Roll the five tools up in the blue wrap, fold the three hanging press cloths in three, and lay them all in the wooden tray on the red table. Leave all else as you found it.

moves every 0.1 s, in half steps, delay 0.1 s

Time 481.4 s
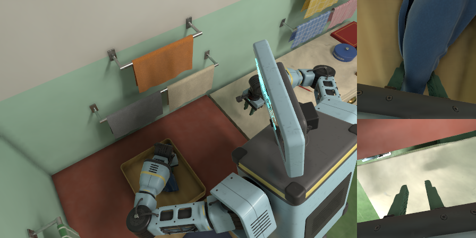C556 R588785452499600500447499585034e665730460 L479804374500600500596500526038e464737299

hold
hold
hold
hold
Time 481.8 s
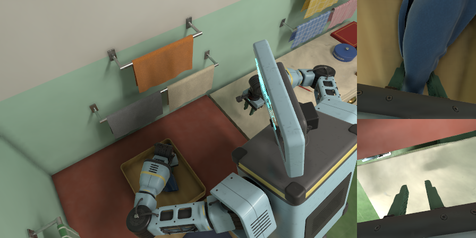C556 R588785452499600500447499585034e665730460 L480804374500600500596500526038e464737299

hold
hold
hold
hold
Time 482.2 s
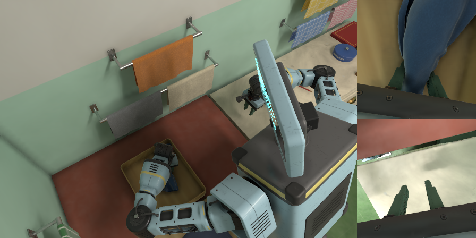C556 R588785452499600500447499585034e665730460 L480804374500600500596500526038e464737299

hold
hold
hold
hold
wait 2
